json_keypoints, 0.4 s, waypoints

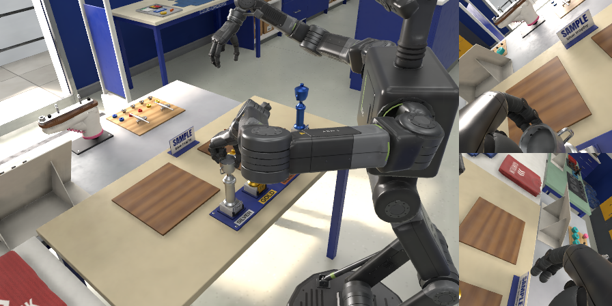R 519 -397 376, 1 0 -100, 71 71 0, 69, tips 15 5 124, 23 89 126, 7 88 126, -10 40 66, -21 39 60. L 457 9 215, 0 1 -100, -91 42 0, 47, tips 15 -16 124, 24 -78 125, 6 -77 125, -10 -41 58, -22 -40 53. Base. Camera 259 957 926, 16 -80 -58, -99 -16 -6
{"right": {"points": [518.7, -396.9, 496.0, 487.9, -428.6, 375.9, 550.9, -365.7, 376.1], "thumb": [14.8, 4.6, 124.3], "index": [23.5, 88.7, 125.6], "middle": [6.6, 88.5, 125.5], "ring": [-9.7, 40.5, 65.6], "little": [-21.4, 38.7, 59.9]}, "left": {"points": [457.3, 8.5, 335.4, 427.0, 23.5, 215.5, 487.5, -4.6, 215.3], "thumb": [15.3, -15.5, 124.3], "index": [23.9, -77.5, 125.0], "middle": [6.2, -77.0, 124.8], "ring": [-9.9, -40.6, 58.0], "little": [-21.6, -40.5, 52.5]}, "base": [0.0, 0.0, 0.000]}

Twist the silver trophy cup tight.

{"right": {"points": [519.1, -397.9, 496.5, 488.2, -429.7, 376.4, 551.3, -366.7, 376.6], "thumb": [14.8, 3.2, 123.7], "index": [23.5, 88.6, 125.6], "middle": [6.6, 88.3, 125.5], "ring": [-9.7, 40.5, 65.5], "little": [-21.2, 38.7, 59.9]}, "left": {"points": [457.0, 8.6, 333.8, 443.5, 31.7, 213.9, 470.7, -13.4, 213.7], "thumb": [16.0, -36.7, 120.2], "index": [22.7, -65.5, 123.1], "middle": [6.0, -66.2, 121.9], "ring": [-9.9, -41.6, 56.0], "little": [-21.3, -40.7, 52.1]}}
